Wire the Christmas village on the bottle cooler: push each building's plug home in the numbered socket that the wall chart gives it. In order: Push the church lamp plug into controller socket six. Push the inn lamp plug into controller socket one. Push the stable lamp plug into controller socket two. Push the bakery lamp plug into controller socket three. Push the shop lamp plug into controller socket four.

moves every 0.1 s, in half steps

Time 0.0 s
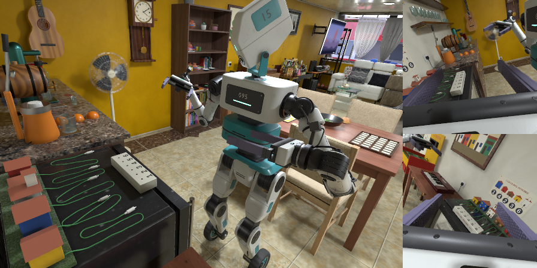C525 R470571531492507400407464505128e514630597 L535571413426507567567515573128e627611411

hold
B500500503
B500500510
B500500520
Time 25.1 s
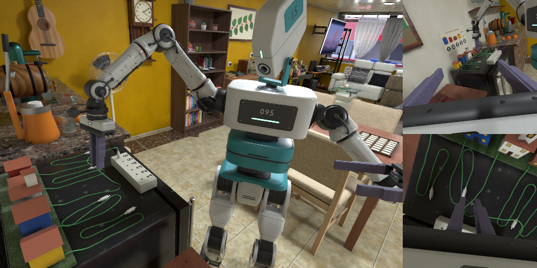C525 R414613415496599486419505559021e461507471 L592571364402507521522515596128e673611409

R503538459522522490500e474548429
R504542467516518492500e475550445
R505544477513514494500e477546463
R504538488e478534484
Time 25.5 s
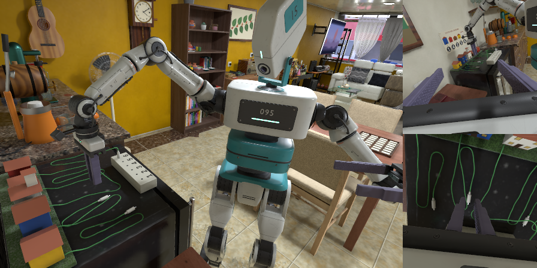C525 R415622407501600501429500570021e456518458 L592571364402507521522515596128e673611409

R502530495500502500500e482520502
R499516498e489510506
Re495504504
hold
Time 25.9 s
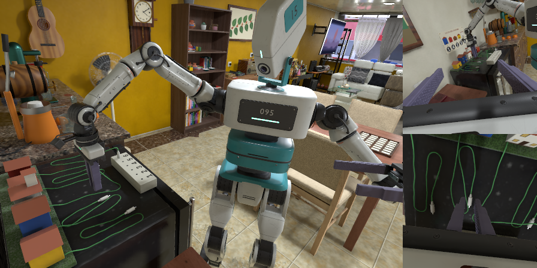C525 R415626407501600501429500571021e453521458 L592571364402507521522515596128e673611409

hold
R485510486505498496500e482536485
R470524474509496490500e468572469
R480546486511498488500e470578468
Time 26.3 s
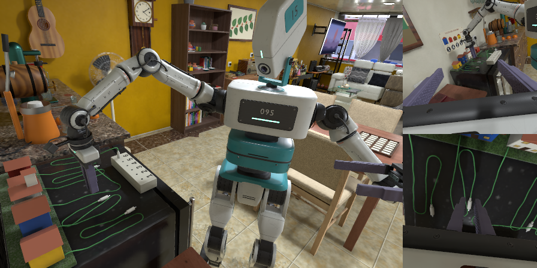C525 R412628404505600505428500570021e450529454 L592571364402507521522515596128e673611409

R499560504511498490500e483560474
R510558511
R512548511
R515532512
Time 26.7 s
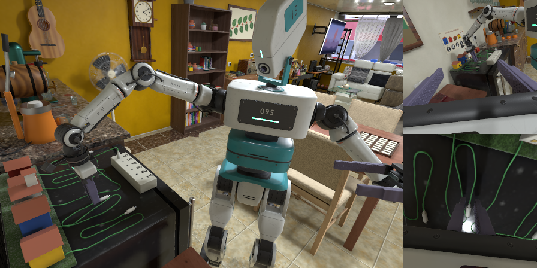C525 R413641405509599510428500569021e447538451 L592571364402507521522515596128e673611409

R516516516
R519506519
R520502521
R514502516
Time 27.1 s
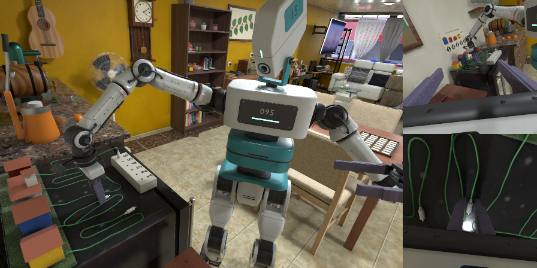C525 R417643409509599510428500569021e447535454 L592571364402507521522515596128e673611409

R508506510
R503506503
R503506501
R503508501501500497479
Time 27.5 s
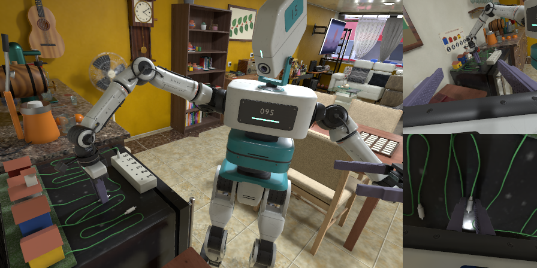C525 R418643410509599509428500569021e447534455 L592571364402507521522515596128e673611409

hold
hold
hold
R499506504
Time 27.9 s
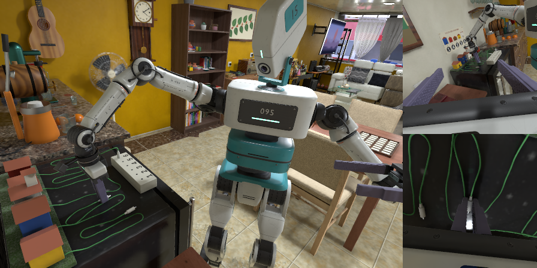C525 R418643410510599509428501569011e447534455 L592571364402507521522515596128e673611409

hold
hold
hold
R496506501499492503500
R492504496493486504500
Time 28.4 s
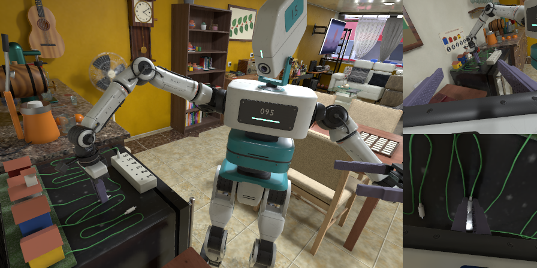C525 R418643410508599508425501566011e446534456 L592571364402507521522515596128e673611409

R487500492485480505500
R485496486481474506500
R487488486479470505500
R489484487477470506500
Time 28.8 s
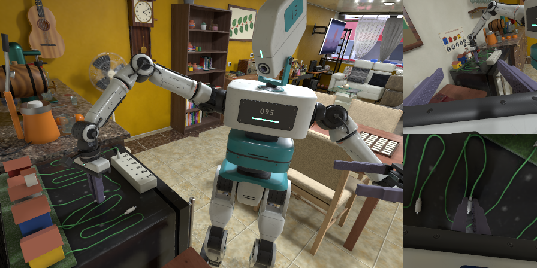C525 R415642407504600494413506549011e444532463 L592571364402507521522515596128e673611409

R490482489476472504500
R490480489478472503500
R492476490477472501500
R495474491475474502500
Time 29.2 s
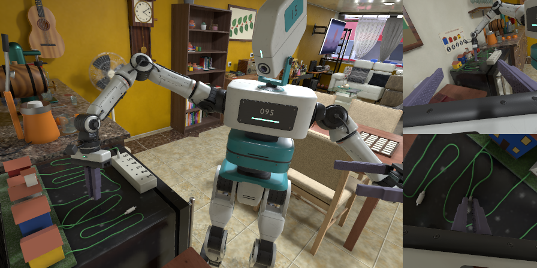C525 R413637405505597477405511528011e441534476 L592571364402507521522515596128e673611409

R496472493475474500500
R497470497475474500500
R499466498473476501500
R504464499472478499500
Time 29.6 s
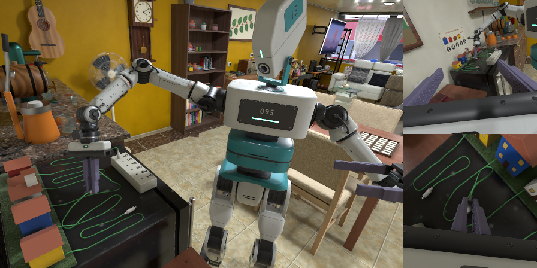C525 R413630404511591459401514506011e438540492 L592571364402507521522515596128e673611409

R507462502472478497500
R510462503470480498500
R514460504469482496500
R517458507467486496500
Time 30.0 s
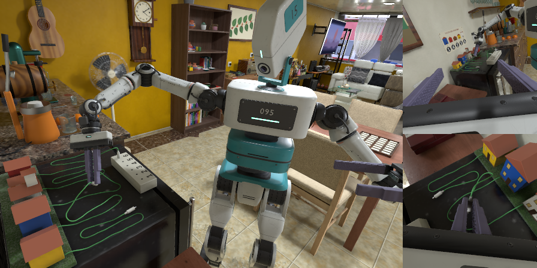C525 R415621405520578441402516488011e439547505 L592571364402507521522515596128e673611409

R521458512465490497500
R525460517465492497500
R528462520465496497500
R530466519463502498500
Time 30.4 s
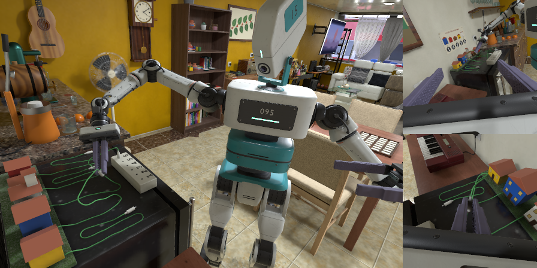C525 R421612409523559423403513481011e444544516 L592571364402507521522515596128e673611409

R533472523463506498500
R534476524464508500500
R534480526467510503500
R536484526468512505500
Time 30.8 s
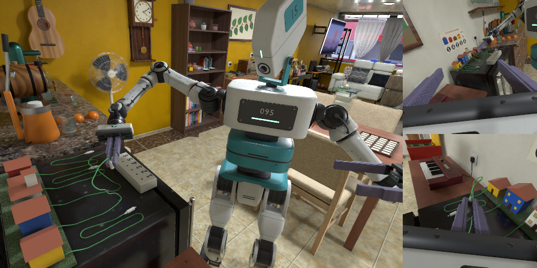C525 R428607414516537408401508486011e452547530 L592571364403507521522515596128e673611409

R536488526468514507500
R537494528468516507500
R543502532473514507500
R550512536479510507500
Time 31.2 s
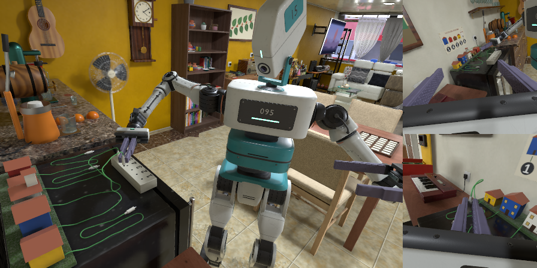C525 R437607421504516401400501496011e464560545 L592571364403507521522515596128e673611409

R560534539
R560554541498500501500
R545562533
R528560520
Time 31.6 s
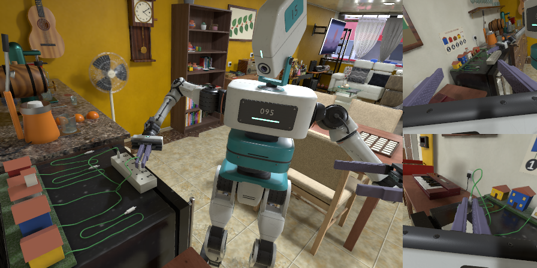C525 R449618428502512401400500498011e475569553 L592571364402507521522515596128e673611409

R511548509
R505532502
R502516499
hold
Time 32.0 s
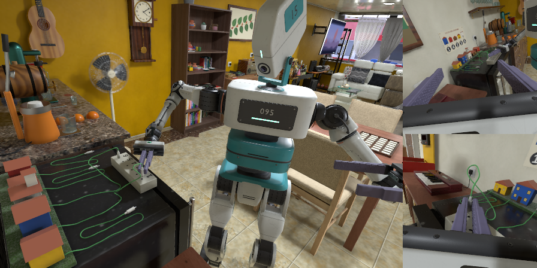C525 R450624429503513401400500497011e475573552 L592571364402507521522515596128e673611409

hold
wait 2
R497502503
R496504506
R497508503
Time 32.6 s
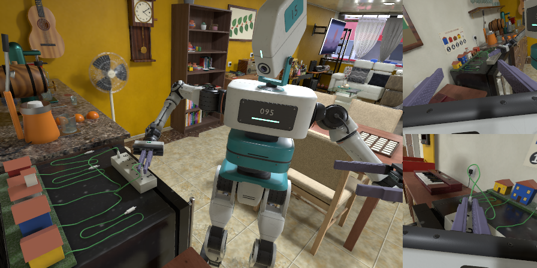C525 R449624429503513401400500497011e475573552 L592571364402507521522515596128e673611409

R498510501
R498510501
R500510500
R500512500
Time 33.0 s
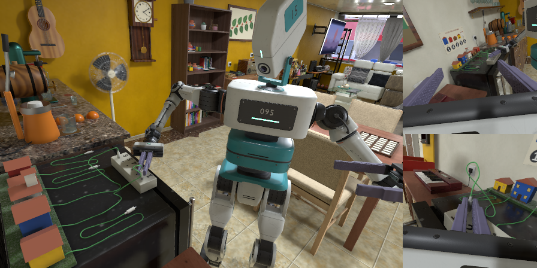C525 R449626430503513401400500497011e474575552 L592571364402507521522515596128e673611409

R500514500
R497518503
R497520503
R496522501
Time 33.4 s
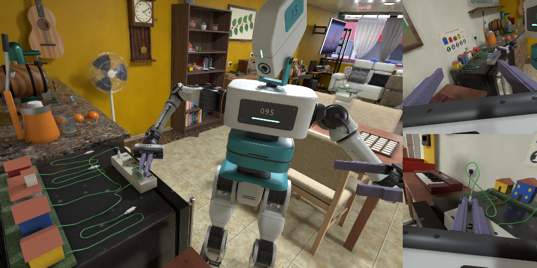C525 R449627429503511401400500497011e474577551 L592571364402507521522515596128e673611409

R496522501
hold
hold
R497508503
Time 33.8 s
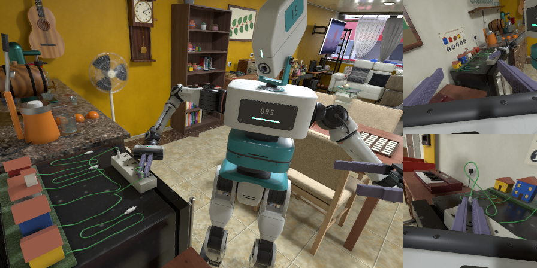C525 R449629429503511401400499497011e474577551 L592572364402507521522515596128e673611409

R497502503
hold
hold
hold
R500500500500500500500
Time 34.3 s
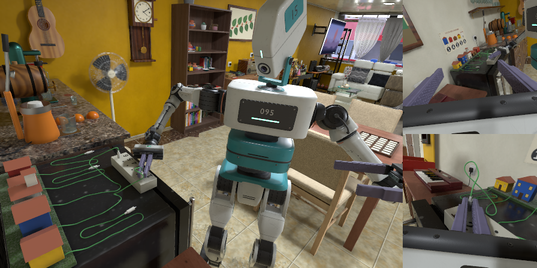C525 R449629429503513401400500497011e474577551 L592571364402507521522515596128e673611409

hold
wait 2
R501500502500500500510
hold
hold
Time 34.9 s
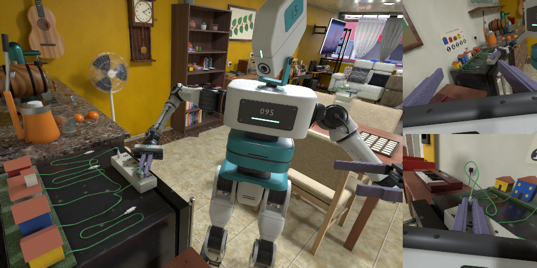C525 R449629429503513401400500497015e474577551 L592571364402507521522515596128e673611409

hold
hold
hold
R497492510508500497500
R496484518517500494500
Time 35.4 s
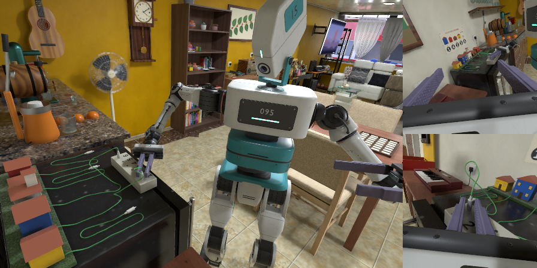C525 R449628430503515401400501497021e474574552 L592571364402507521522515596128e673611409

R495474523526502489500
R492464520532502487500
R488458515534502488500
R480456511534504488500
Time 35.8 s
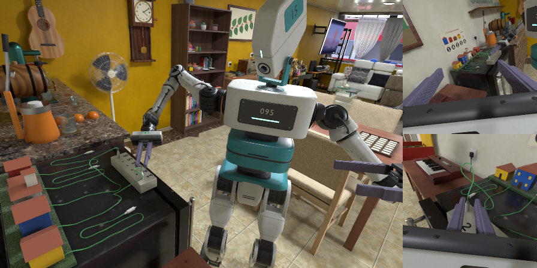C525 R447620435504537407400509499021e472549549 L592571364402507521522515596128e673611409

R472456510533506491500
R464456506533506491500
R454460507533510491500
R448464507532512493500
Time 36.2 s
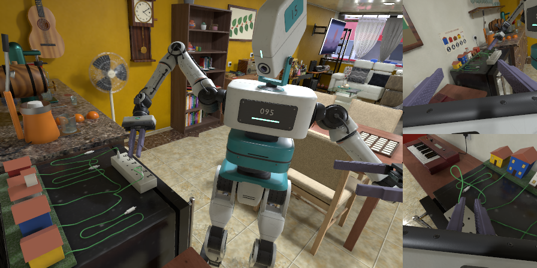C525 R439611437503560420402516508021e472521535 L592571364402507521522515596128e673611409

R439468508532514493500
R436474509532516493500
R430480511530518494500e498458433
R429486514528518495500e490482453
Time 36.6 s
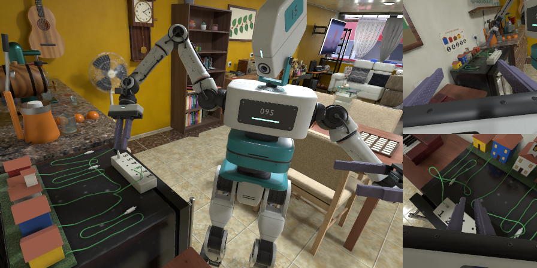C525 R425605438498578437404516524021e473505516 L592572364402507521522515596128e673611409

R426492519528520495500e483484444
R424498520528524495500e479486433
R426504519527524493500e474494435
R429508520527524493500e467506441
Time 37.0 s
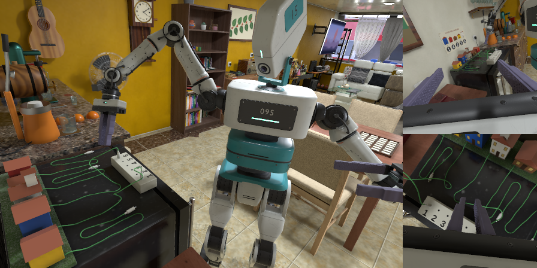C525 R409604442494590456410514542021e468503503 L592572364402507521522515596128e673611409

R431514521525526493500e464514449
R434518523525526493500e461522454
R438522523525526493500e457530455
R444526521525526493500e456536458
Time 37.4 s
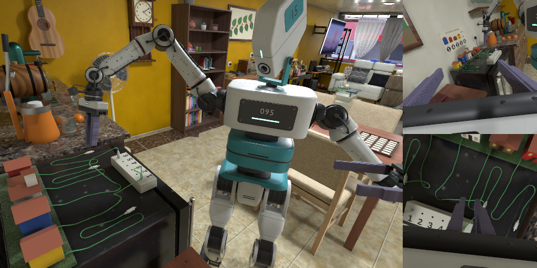C525 R394608447493597476421509561021e459508492 L592572364402507521522515596128e673611409

R450530519525526492500e457540455
R458534519523526492500
R466540518519522494500
R475542513513516495500
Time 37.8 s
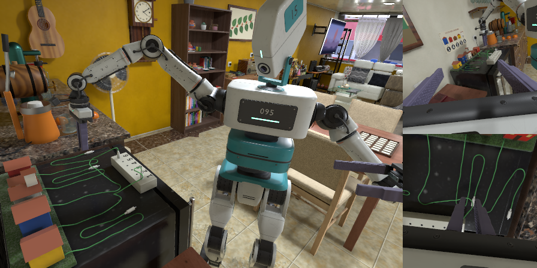C525 R385615451497600495434502575021e450517481 L592571364402507521522515596128e673611409

R484538510506508498500
R494530506
R499516503
hold
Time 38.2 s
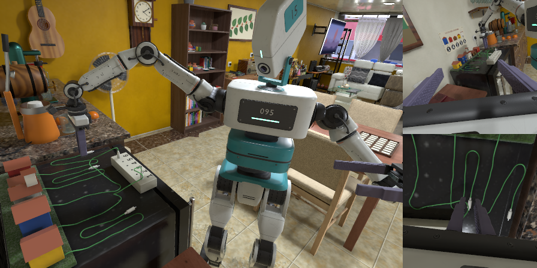C525 R382622453498600497437500578021e447522479 L592571364402507521522515596128e673611409

hold
hold
R487506492505500496500
R475512483509498490500
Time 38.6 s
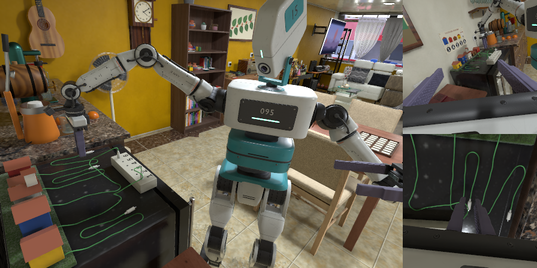C525 R381622451499600500437500577021e446523477 L592571364402507521522515596128e673611409

R471518483511498488500
R475522488509498489500
R490546497509498489500
R506570506507498489500
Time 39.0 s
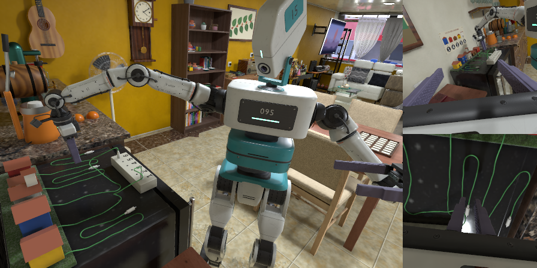C525 R377631449509599508435500576021e440540468 L592571364402507521522515596128e673611409

R513576513504498494500
R515566514
R517540513
R517518511
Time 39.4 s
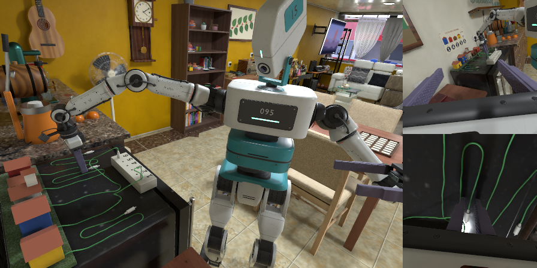C525 R381642453510599509435500576021e438545469 L592571364402507521522515596128e673611409

R520506516
R524502519
R527502523
R524502521
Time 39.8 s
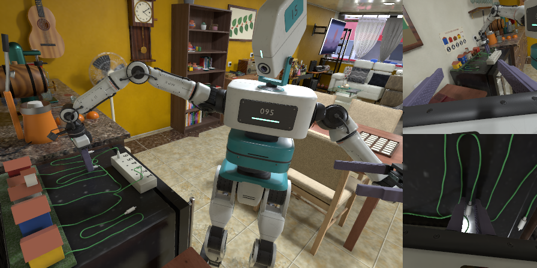C525 R386643457510599508435500576021e440538473 L592571364402507521522515596128e673611409

R518504515
R510506509
R504508505
R503508503
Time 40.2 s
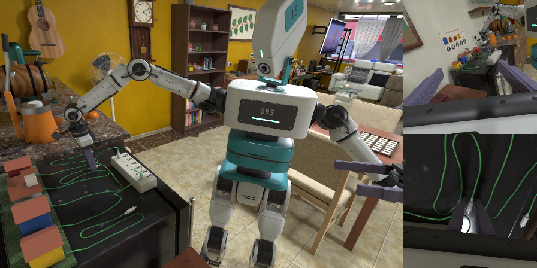C525 R387643458510599508435500576021e440536474 L592571364402507521522515596128e673611409

hold
R503508503501500497479
hold
hold
R501508504
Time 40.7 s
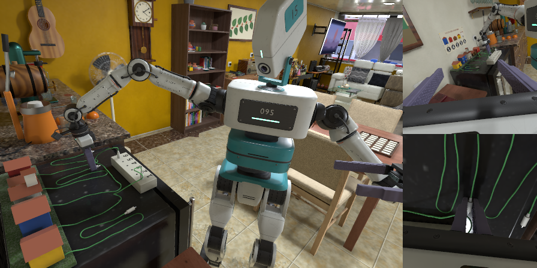C525 R388643458511599508435501576011e440536474 L592572364402507521522515596128e673611409

hold
hold
R492504494495496504500
R483498487487494506500
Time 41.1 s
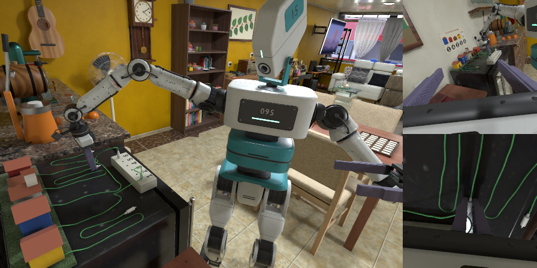C525 R388643458510599507434501575011e440536475 L592571364402507521522515596128e673611409

R473490477478490510500e501490529
R472478474473486513500
R476464474469486515500
R483456476469486515500
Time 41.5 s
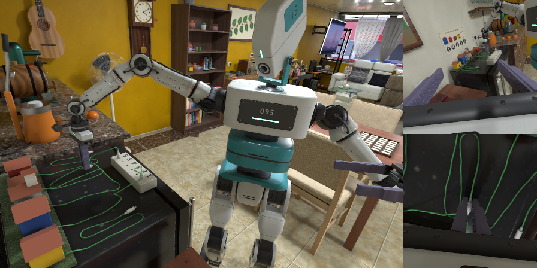C525 R382639453501599488427509568011e441532484 L592571364402507521522515596128e673611409

R492454477470486512500
R502452480470486512500
R511448482470486512500
R518446483471486514500
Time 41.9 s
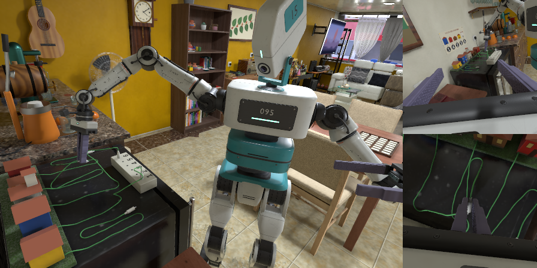C525 R382628448494594465419516557011e445527499 L592571364402507521522515596128e673611409

R526446485471486514500
R535450486470486512500
R544452485470486512500
R551454487470486512500
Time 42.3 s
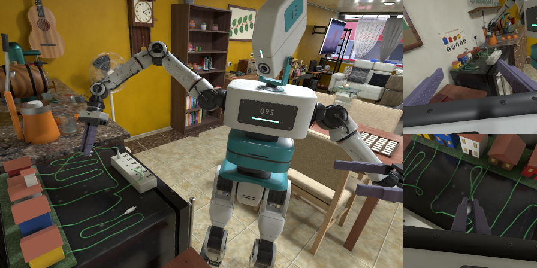C525 R390617445489582444412518544011e453523515 L592571364403507521522515596128e673611409

R559458486468486513500
R563464487468484513500
R569472485470484512500
R573478486470484512500
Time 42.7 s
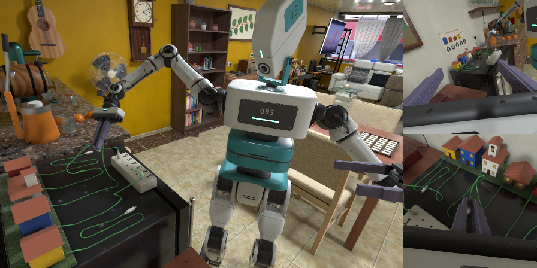C525 R404609442488566426406517530011e463529534 L592571364403507521522515596128e673611409

R576484487470486512500
R576490489470486512500
R576500489471484514500
R576508489471484514500e537582547
